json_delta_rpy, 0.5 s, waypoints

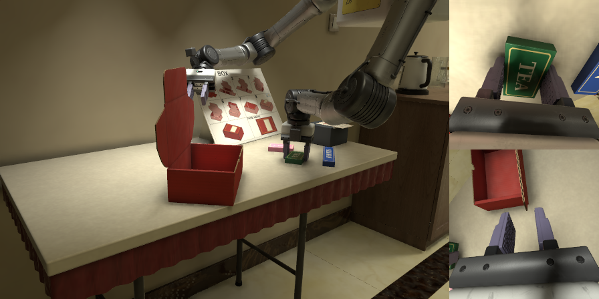R 540 -84 198, 21 74 -64, 96 -28 0, 31. L 228 -47 18, 0 0 -100, -86 51 0, 52. Base. Camera 621 1006 338, -15 -95 -27, -99 15 1

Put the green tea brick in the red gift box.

{"right": {"position": {"x": 0.0, "y": 0.1, "z": 0.1}}, "left": {"position": {"x": 53.0, "y": 32.3, "z": 77.6}, "rotation": {"roll": 0.1, "pitch": 0.8, "yaw": 3.4}, "grip": 0.51}}
